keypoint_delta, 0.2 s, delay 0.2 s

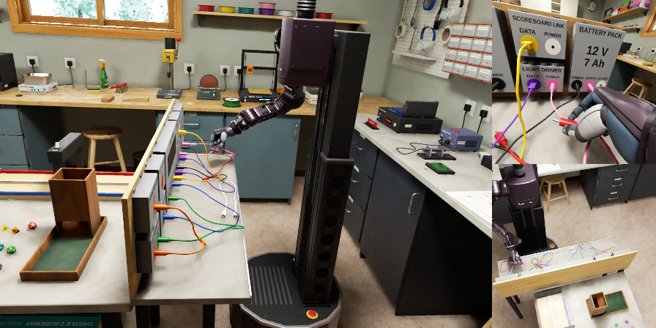R -105 525 1447, -30 83 -48, -91 -8 41, 3, tips 13 28 105, 13 48 106, 5 38 55, -8 35 49, -18 34 45. Base. Camera 611, 2 38 93, 100 -6 0

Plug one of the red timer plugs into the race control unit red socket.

R526479513463501525477502530t501513496i502488496m500500500r500501499l500501499
